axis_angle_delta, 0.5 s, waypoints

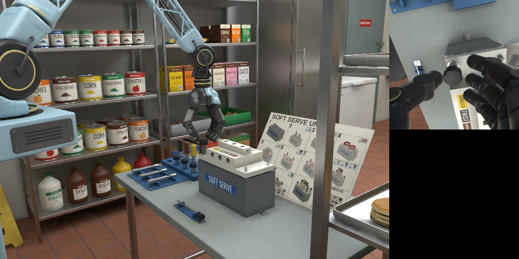R 672 -74 217, 0 -1 -100, 91 -42 0, 34, tips 0 -30 176, 30 27 178, 0 28 178, -30 27 178. Base. Camera -203 -892 527, 69 68 -23, 70 -72 -3

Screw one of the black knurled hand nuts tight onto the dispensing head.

position: 0.0 0.0 0.0; rotation: 0.00 0.00 1.00 61.5; gripper: 3.4; thumb: 0.0 0.1 0.0; index: 0.0 0.0 0.0; middle: 0.0 0.0 0.0; ring: 0.0 -0.1 0.0
base: 0.0 0.0 0.0
